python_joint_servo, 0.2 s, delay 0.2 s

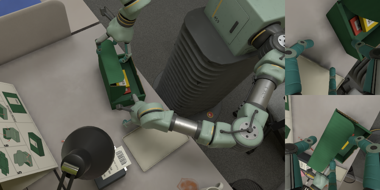R joints 109 14 -96 82 -120 103 39, 587 -31 983, 28 -2 -96, -96 7 -28, 84, tips 0 -50 147, 43 25 146, -43 25 146. L joints 86 41 -94 83 -94 79 -80, 556 170 806, -2 -43 -90, -7 -90 43, 99, tips 0 58 147, 50 -29 146, -50 -29 146. Torso joints 259. Base. Camera 763 448 1660, -28 -36 -89, -91 39 13
right.servo_j([1.899, 0.236, -1.679, 1.427, -2.091, 1.805, 0.689])
right.gripper.move(0.084)
right.move_thumb(0.000, -0.050, 0.147)
right.move_index(0.043, 0.025, 0.146)
right.move_middle(-0.043, 0.025, 0.146)
left.servo_j([1.492, 0.714, -1.644, 1.446, -1.639, 1.387, -1.402])
left.gripper.move(0.099)
left.move_thumb(0.000, 0.058, 0.147)
left.move_index(0.050, -0.029, 0.146)
left.move_middle(-0.050, -0.029, 0.146)
torso.move(0.259)
base.move(0.000, 0.000, 0.000)

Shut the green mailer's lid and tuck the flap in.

right.servo_j([1.833, 0.153, -1.712, 1.125, -1.953, 1.896, 0.420])
right.gripper.move(0.035)
right.move_thumb(0.000, -0.030, 0.143)
right.move_index(0.020, 0.011, 0.141)
right.move_middle(-0.020, 0.011, 0.141)
left.servo_j([1.493, 0.703, -1.659, 1.446, -1.659, 1.389, -1.386])
left.gripper.move(0.095)
left.move_thumb(0.000, 0.052, 0.147)
